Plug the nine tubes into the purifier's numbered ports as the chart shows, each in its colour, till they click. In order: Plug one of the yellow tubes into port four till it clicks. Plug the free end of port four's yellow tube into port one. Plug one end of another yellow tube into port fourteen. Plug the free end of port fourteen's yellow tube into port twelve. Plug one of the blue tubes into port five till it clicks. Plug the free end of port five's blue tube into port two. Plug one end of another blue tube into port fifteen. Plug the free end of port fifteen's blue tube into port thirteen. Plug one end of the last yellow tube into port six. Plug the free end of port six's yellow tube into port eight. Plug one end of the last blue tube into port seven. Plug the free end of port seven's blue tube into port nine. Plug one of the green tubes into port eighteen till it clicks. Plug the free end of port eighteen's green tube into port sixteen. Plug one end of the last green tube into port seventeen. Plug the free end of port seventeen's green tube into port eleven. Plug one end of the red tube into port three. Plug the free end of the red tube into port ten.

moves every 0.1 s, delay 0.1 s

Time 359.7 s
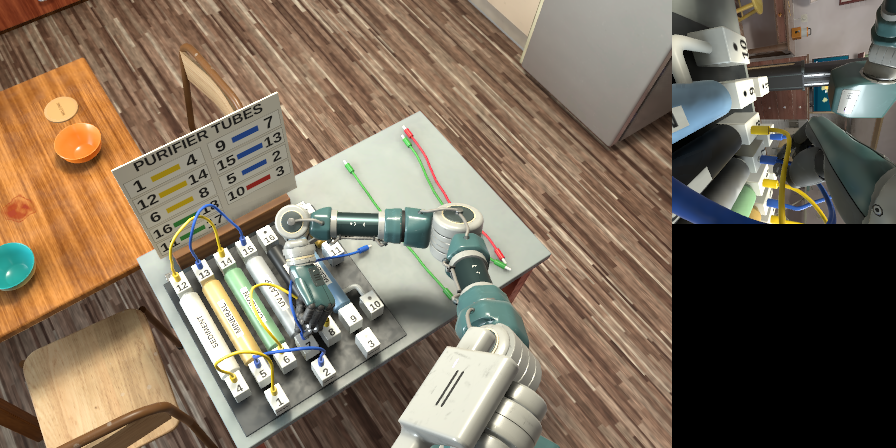C560 R483799362464569437578486439000t515535625i516555626m506543574r490540566l479539560e558762397

Rt501511497r500501498
Rt501511497i501491497m500500498l500500498
Rt501512496i501489496r500501498
Rt501513496i502488495
R501501499t501514496i502487495m500500499
R502501501498500501500t502515495i503486494r500500499l501500499
R503501503497500502500t502516495i503484494m500500498
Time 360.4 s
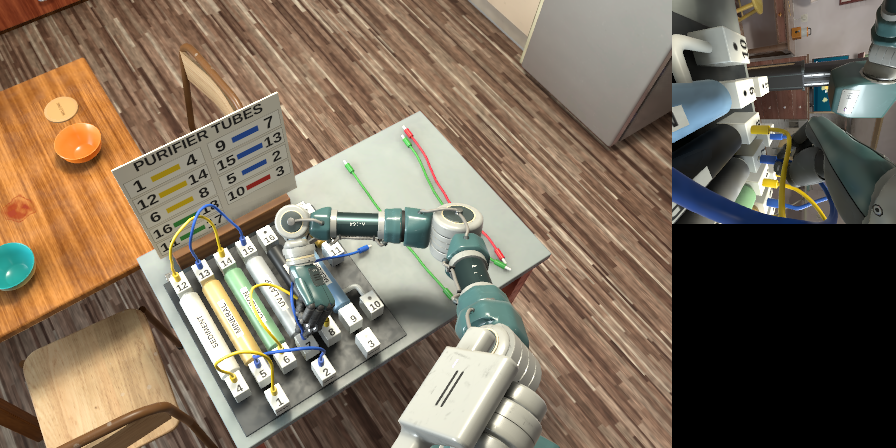C560 R483799362464569437578486439000t514538625i516555626m506543571r490541563l478539557e558762397

R504501504496500502500t502517494i503483493r500500499
R503503503t502517494i503481493l500501499
R502506501t502518493i503480492r500500499
R501509500t501519492i501479491m500500499
R500513501t501515494i495484493
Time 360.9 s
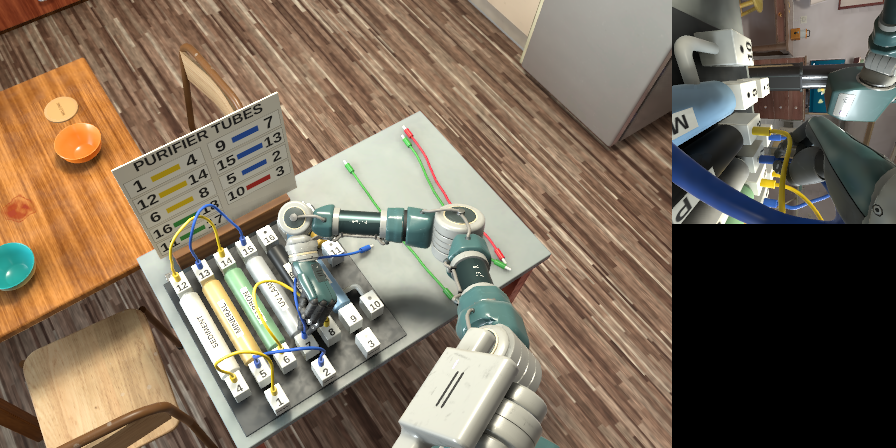C560 R484800363462565434579485440000t513539624i523554626m506543569r490541561l479540555e559763396

R499512499t506516495i498483493
R499513498t508517494i501482492
R498513498t510518494i503480492
hold
hold
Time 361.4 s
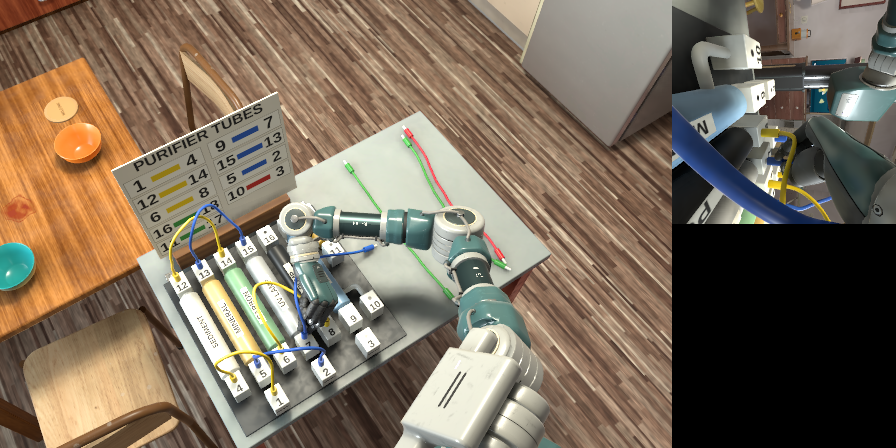C560 R484802364463565434579484440000t502542622i517553626m506543568r490541561l479540555e558764396

Rt515517495i504481492
Rt515519494i504480491r500500499l500500499
Rt515520493i504479490
Rt515521493i504478490
Rt515522492i504477489m500500499r500501499
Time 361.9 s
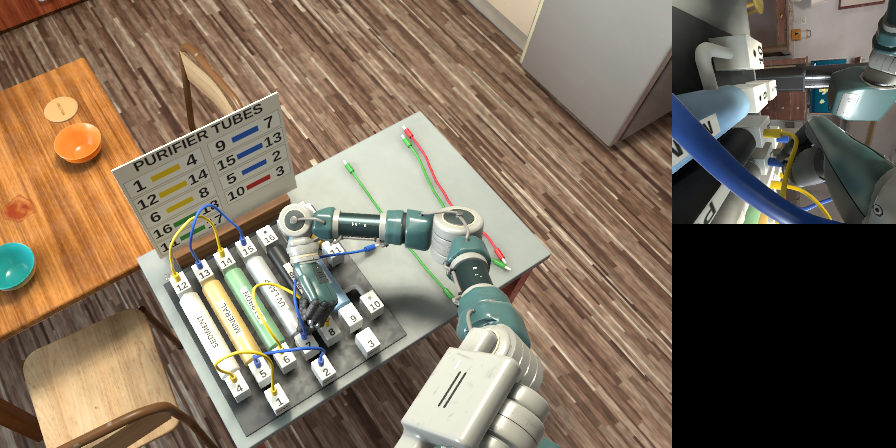C560 R484803364463566434579484440000t502541622i517552626m506543568r490541561l478540555e558764396

Rt515523491i504476488
Rt515524491i504475487
Rt514525490i504474486
Rt515526489i505473485m500501499l500500499
R498505497
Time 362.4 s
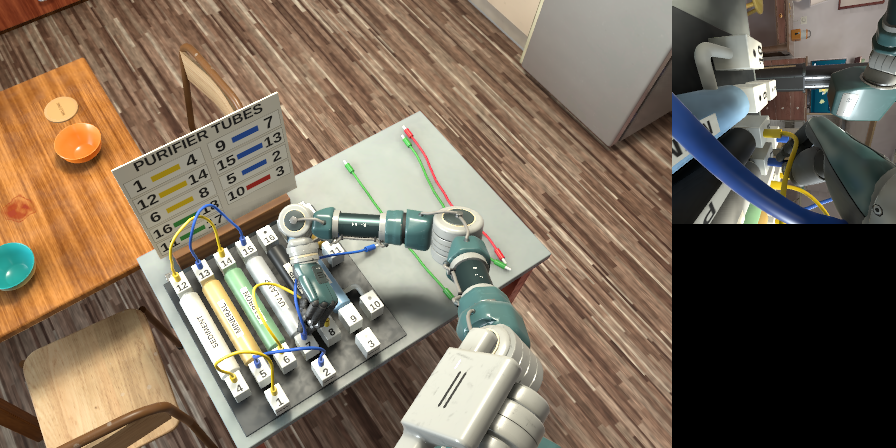C560 R484803364463566434579484440000t503542622i517552626m506543567r490542560l478540554e558764396

R497504494t514517494i503482491m500500501r500500501l500500501
R497502492t513500500i500500498m500499505r500498503
R497502492t510488502i498512500m500499507r500499505l501498503
R496501493t511487502i498515500m500500506r500499505l501498503
Rt513487502i497516501m500500502r500500502l501499503
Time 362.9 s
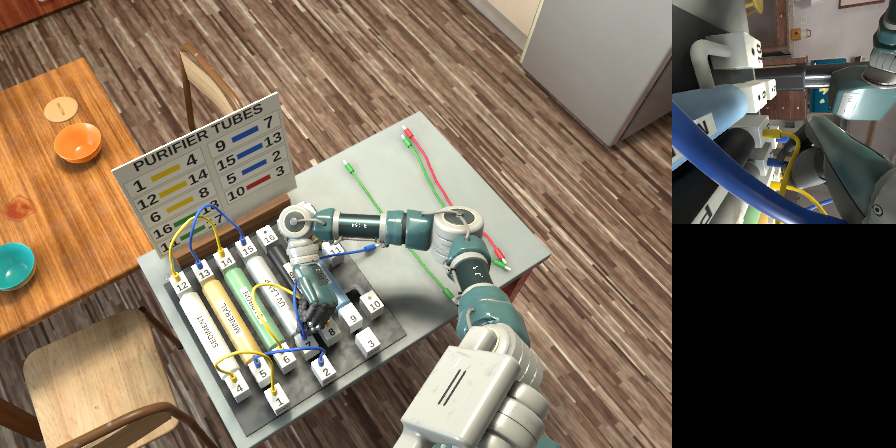C560 R484803363463566435578484440000t508534623i517556624m506543572r490540563l479539556e558764396

R499498496t509491500m500500501r500500502l500500502
R501498498t507494500i500502500
R501498499t504497500i500498500l500500501
R500496498t501499500
R500493498t499501500
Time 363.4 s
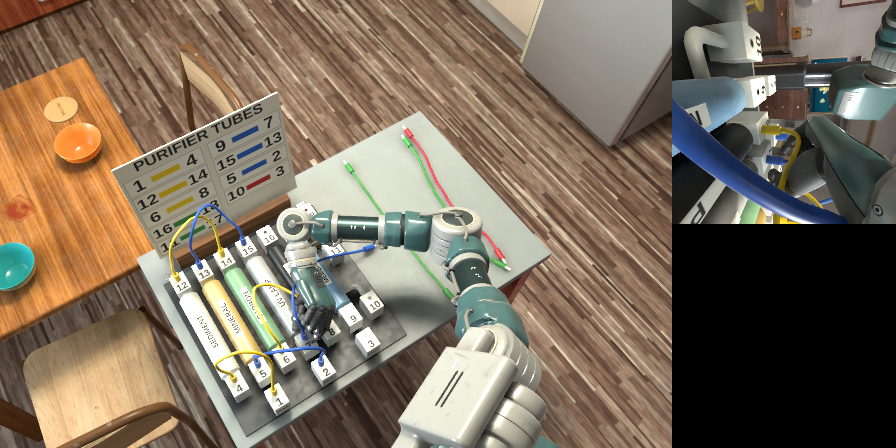C560 R483803362462565434578485440017t520523624i515567625m507543574r491540566l479539559e558764396

R500491499t498502500i500499500
R500491499t497503500
Rt497503500
Rt498503500
R501500499t498502500
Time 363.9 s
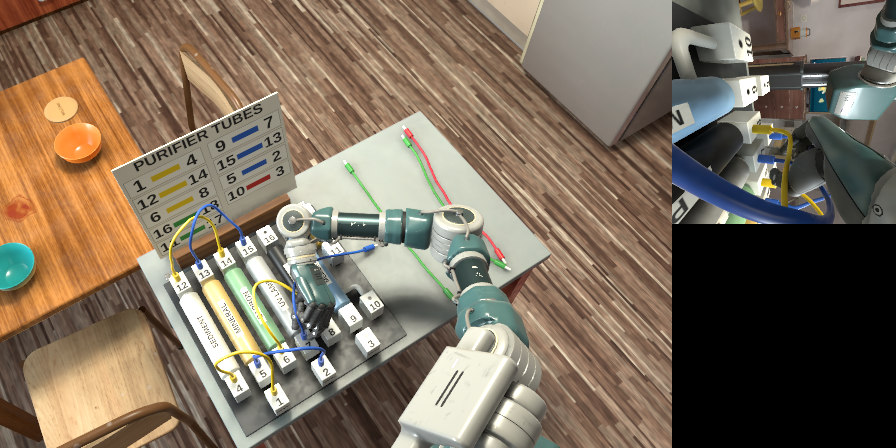C560 R483799362462565434578485440013t516527624i515566625m507543574r490540566l479539559e558763396

Rt499504500i500496500
hold
Rt500504500i500495500
Rt500504500i501495500
Ri501495500
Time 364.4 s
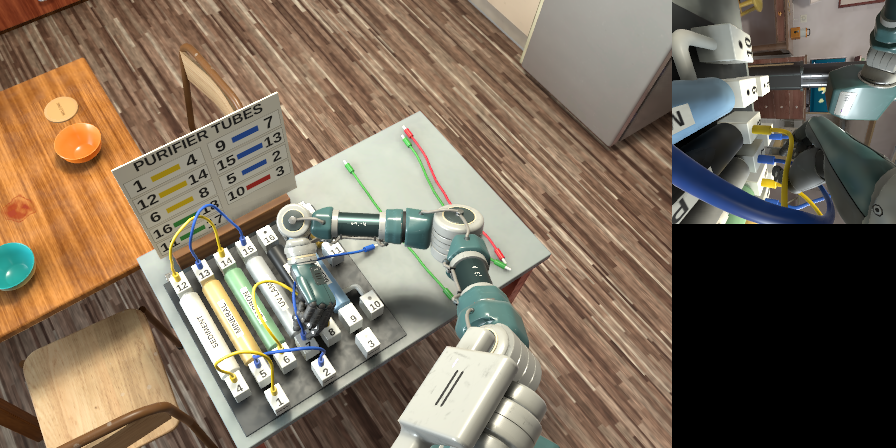C560 R483799362463565434578485440005t515532624i515561625m507543574r490540566l479539559e558763396

Rt500504500i501495500
Rt500504500i500495500
Rt500504500i500495500
Rt500504500i500495500
Rt500505500i501495500
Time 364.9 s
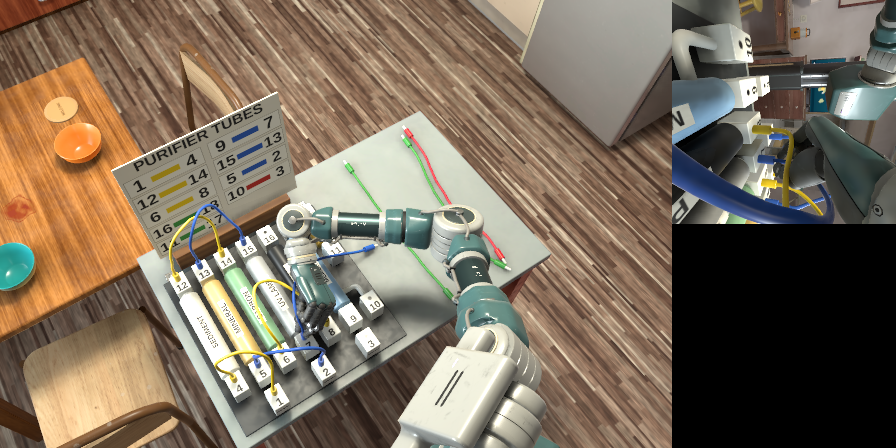C560 R483799362463565434578485440000t515536625i516555626m506543574r490540566l479539559e558763396

Rt500506500i501494499
Rt500507499i501493498
Rt501511496i502489496
Rt503528488i505471487m500500497r500500497l500501498
Rt506542477i510458474l501500497
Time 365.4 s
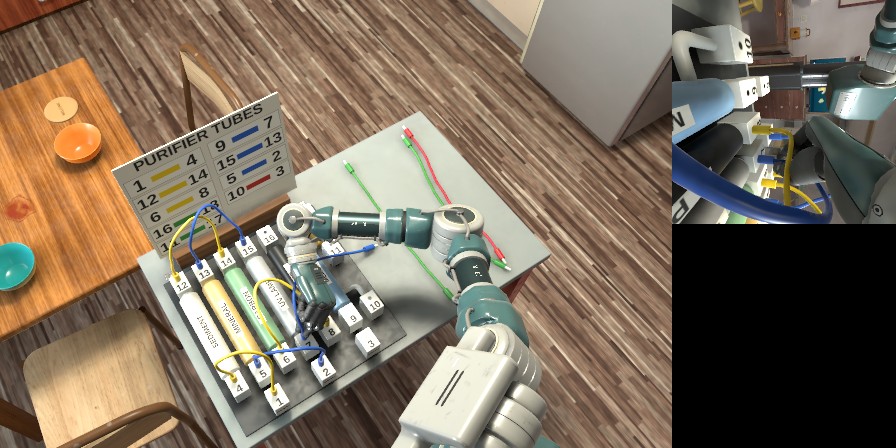C560 R483799362463565434578485440000t515537625i517554626m506543574r491540566l479539559e558763396

Rt506546472i510454468m500500497l501500497
Rm500500497r500500497l501501498
Rm500500497l500500498
R500500498m500500497r499500497l500500498
Rm500500497r499500497l500500498
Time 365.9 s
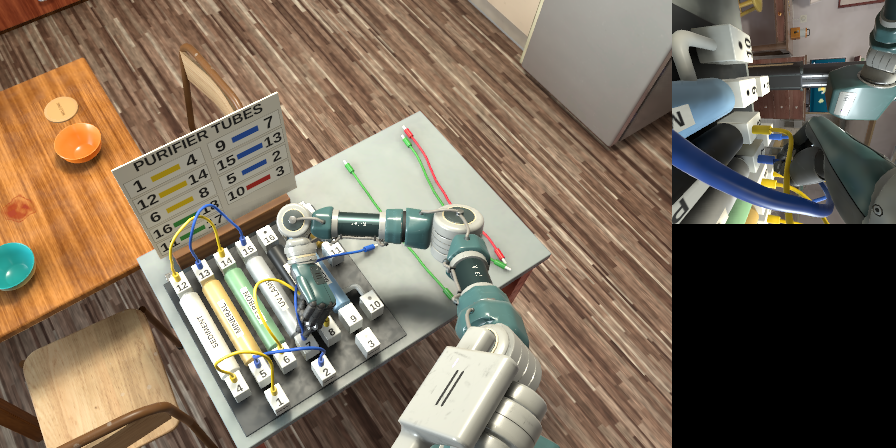C560 R483799362463565434578485440000t515538625i516554626m507543568r490540561l479539555e558763396

Rm500500497l500501498
R500501498m500500497r500501497l500501498
R500504499499500500500m500500497
R500508499499500501500m500501498r500501498l500501499
R501510500m500501498r500501498l500501499
